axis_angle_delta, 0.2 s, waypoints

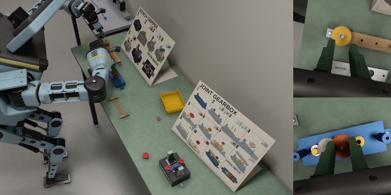R 542 -7 71, 36 6 -93, 18 -98 0, 24. L 538 319 103, 34 6 -94, 19 -98 0, 25. Base. Camera 358 -1254 1184, 20 65 -74, 96 -29 0

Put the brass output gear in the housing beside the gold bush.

right position: 0.5 -1.3 2.7; rotation: 0.65 -0.76 0.00 0.1; gripper: 3.8
left position: 0.6 0.1 -2.0; rotation: 0.15 0.98 -0.11 0.1
base: 0.0 0.0 0.0
